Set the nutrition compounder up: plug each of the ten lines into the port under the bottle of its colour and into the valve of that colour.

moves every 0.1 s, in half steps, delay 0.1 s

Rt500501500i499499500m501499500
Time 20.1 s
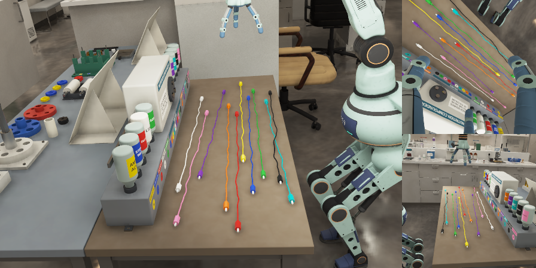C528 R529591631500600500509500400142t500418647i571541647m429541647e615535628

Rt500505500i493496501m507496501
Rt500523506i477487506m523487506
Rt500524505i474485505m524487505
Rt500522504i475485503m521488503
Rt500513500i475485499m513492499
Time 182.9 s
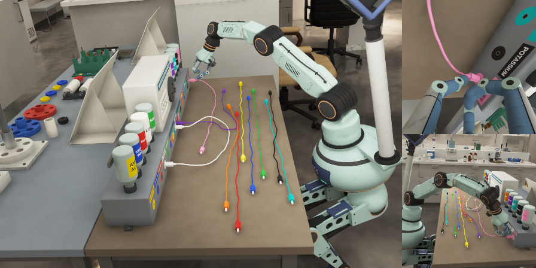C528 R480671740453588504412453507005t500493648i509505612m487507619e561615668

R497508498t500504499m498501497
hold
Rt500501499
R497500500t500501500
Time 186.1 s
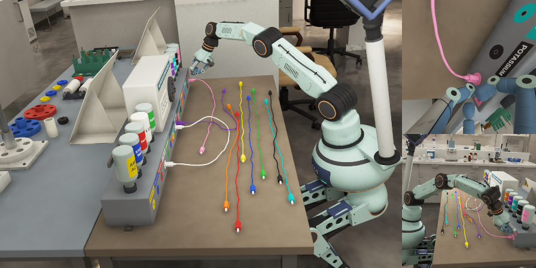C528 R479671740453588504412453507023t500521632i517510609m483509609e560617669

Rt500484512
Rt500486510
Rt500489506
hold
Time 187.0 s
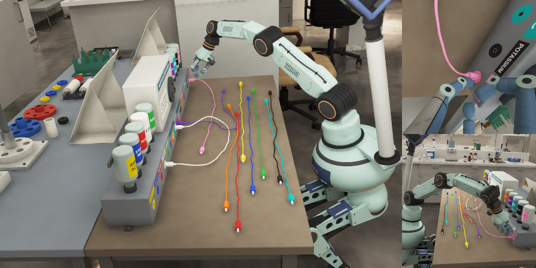C528 R479669740453588504412453507009t500500647i517510609m483509609e561616669

hold
Rt500496499i491495503m509495503
Rt500482503
Rt500482503i491495503m510495503
Rt500483502i490494502m510495502
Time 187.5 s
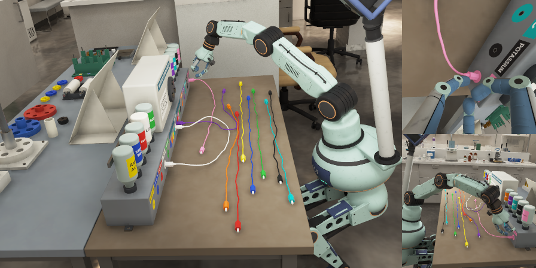C528 R479669740453588504412453507006t500489648i510506612m490505612e561616669

Rt500493499i490494502m509495502
Rt500498498i490495501m508497503
Rt500503497i489496501m507499504
Rt500504497i488496501m506500505
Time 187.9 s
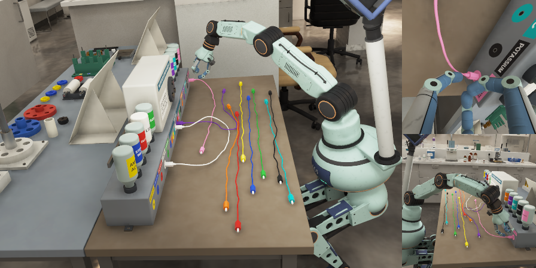C528 R479669740453588504412453507007t500479648i507501621m492501620e561616669

Rt500505496i488496501m505501505
Rt500505496i489496500m504502506
Rt500504496i489496500m503503506
Ri488495498m502504506
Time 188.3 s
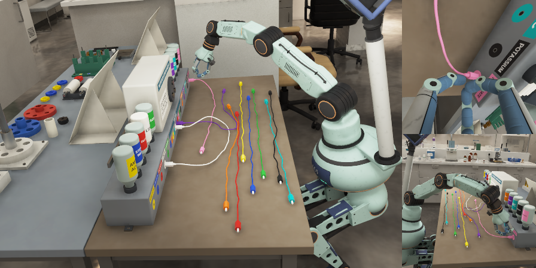C528 R479669740453588504412453507002t500485643i503500630m491500629e561616669

R503496500i487495495m500504506
R507484498m500505506
R510472493502502501500t500501500m499504506
R509472474500502500500m498502505
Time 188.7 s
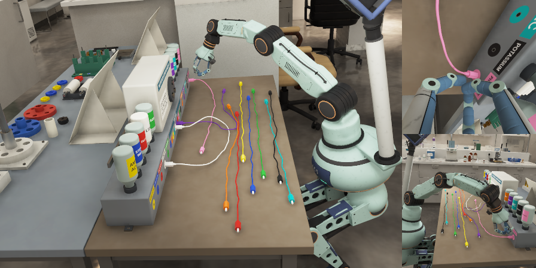C528 R480667740453588504412453507007t500486641i494496630m488506640e562615668

R508478453494500498500i498499498m496502506
R507484435491498496500m496503505
R507490422491498496500
R505494411489498494500
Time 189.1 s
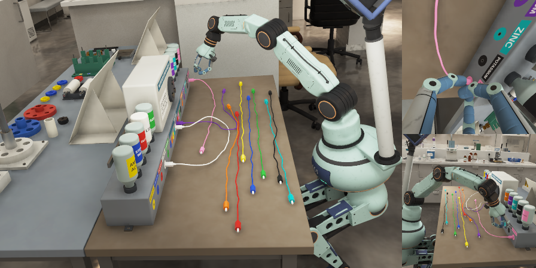C528 R482663729454589501412454509013t500487642i490494627m484509646e563606661

R506496404486496495500
R503498397486496495500
R503498397488496496500
R503500397488494496500t500499501
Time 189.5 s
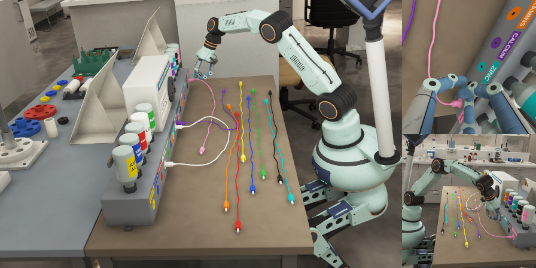C528 R483662707457590492410458511013t500487642i490494627m483510647e565596649

R503502397488494496500
R503502397488494496500
R503502397490494497500
R503502397490492497500
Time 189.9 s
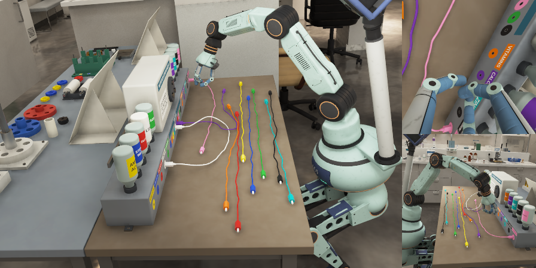C528 R484663685459590483409461511014t500486643i490494627m483510647e569589637

R502502398490492497500t500499501
R502502398490490497500
R502502398490490497500t500499501
R502504398490490497500t500499501
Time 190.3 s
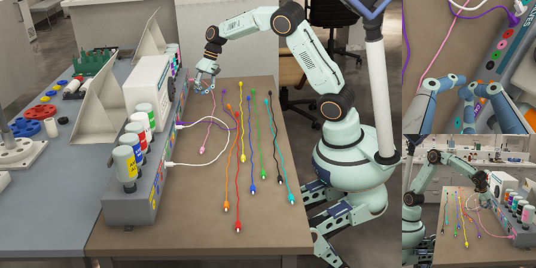C528 R484663662462589475407463508014t500485644i490494627m483510647e572585627

R502504396490490497500t500499501
R503504397490488497500t500499501
R502504398491486498500t500498501
R501506400491486498500t500498501
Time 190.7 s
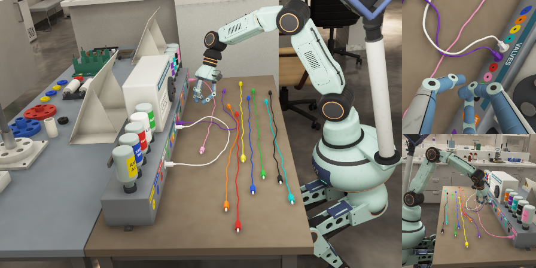C528 R485664642466588467406465504015t500484645i490494627m483510647e576582619

R502504398490486500500t500498501
R502506398488486499500t500498501
R502506398491484498500
R502508398491484498500
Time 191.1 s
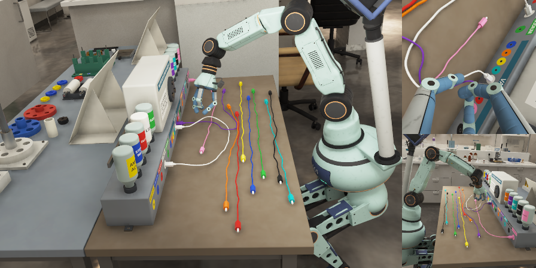C528 R485665617471585457406466495017t500481646i490494627m483510647e578580614

R502508398491482498500
R500510404492482497500
R501512410492484497500
R501516423492486497500
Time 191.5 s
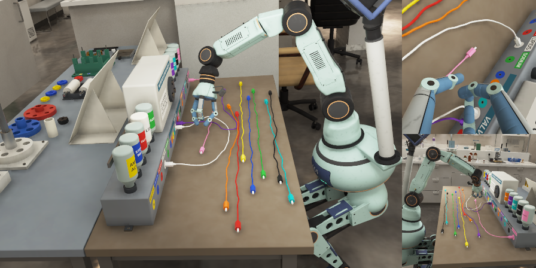C528 R486668595479583449407467485017t500481646i490494627m483510647e577581611

R501520436494488495500
R500530457495492494500
R500536480496496492500
R499524494
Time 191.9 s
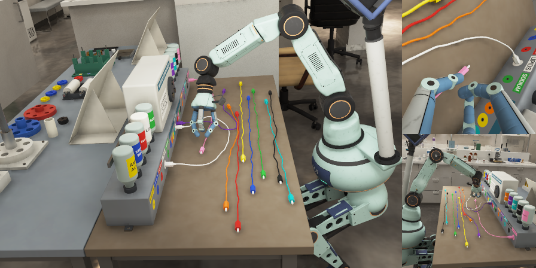C528 R486673583486582445407470479017t500481646i490494627m483510647e573583609

hold
hold
hold
R497508488500496500500
R493516477500494500500
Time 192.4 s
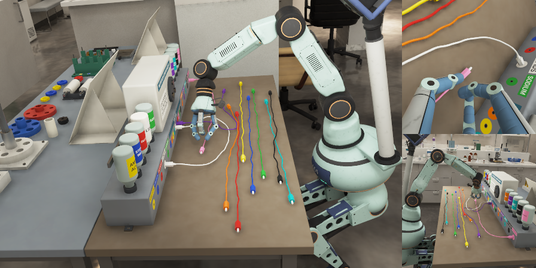C528 R486675582488582444407471479017t500481646i490494627m483510647e571584609

R493526480500494500500
R497532488500494500500
R499528494
R500520497
